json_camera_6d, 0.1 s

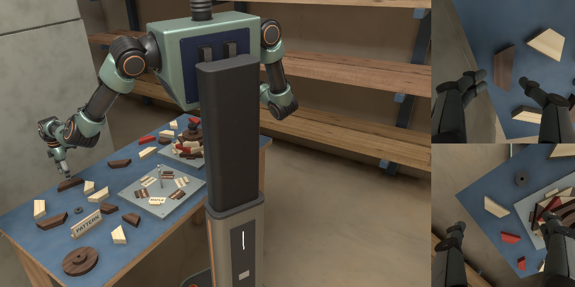R 109 -154 1653, 6 87 50, -89 27 -37, 126, tips 0 -75 146, 12 74 147, -12 74 147. L -658 132 1475, 5 86 50, 60 37 -71, 55, tips 0 36 146, 12 -35 146, -12 -35 146. Base. Camera 883, -6 -86 -50
{"right": {"position": [0.109, -0.154, 1.653], "rotation": [0.453, 0.423, -0.785, -0.890, 0.270, -0.368], "gripper": 0.126, "thumb": [0.000, -0.075, 0.146], "index": [0.012, 0.074, 0.147], "middle": [-0.012, 0.074, 0.147]}, "left": {"position": [-0.658, 0.132, 1.475], "rotation": [0.799, -0.338, 0.498, 0.599, 0.373, -0.708], "gripper": 0.055, "thumb": [0.000, 0.036, 0.146], "index": [0.012, -0.035, 0.146], "middle": [-0.012, -0.035, 0.146]}, "base": [0.000, 0.000, 0.000]}

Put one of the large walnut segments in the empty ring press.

{"right": {"position": [0.109, -0.154, 1.653], "rotation": [0.453, 0.423, -0.784, -0.890, 0.270, -0.368], "gripper": 0.126, "thumb": [0.000, -0.075, 0.146], "index": [0.012, 0.074, 0.147], "middle": [-0.012, 0.074, 0.147]}, "left": {"position": [-0.658, 0.138, 1.479], "rotation": [0.799, -0.338, 0.498, 0.599, 0.373, -0.709], "gripper": 0.055, "thumb": [0.000, 0.037, 0.146], "index": [0.012, -0.036, 0.146], "middle": [-0.012, -0.036, 0.146]}, "base": [0.000, 0.000, 0.000]}
